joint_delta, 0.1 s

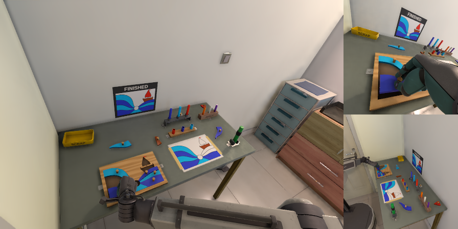R joints -68 74 64 -53 -58 113, 405 527 44, 25 30 -92, 95 -27 16, 6, tips 16 36 122, 24 57 122, 6 57 123, -8 29 69, -17 31 61. Torso joints 640. Base. Camera -16 466 851, 75 -22 -62, -18 -97 14

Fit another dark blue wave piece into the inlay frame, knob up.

R500501502508493481494t500504499i499499499m500498499r500500498l501500501 B500500500
